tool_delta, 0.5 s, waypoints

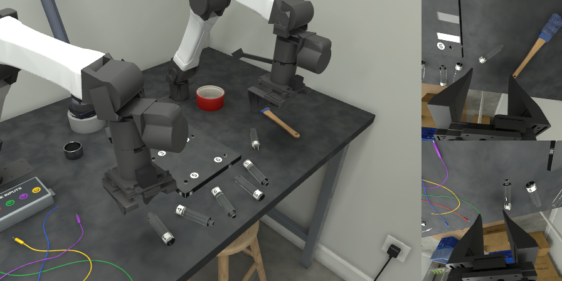R -134 502 474, 9 98 -18, 80 3 60, 44. L 146 477 805, -2 100 1, 73 1 68, 75. Camera 597, 1 60 80, 100 -2 0

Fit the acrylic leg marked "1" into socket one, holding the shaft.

R513541528498495502501
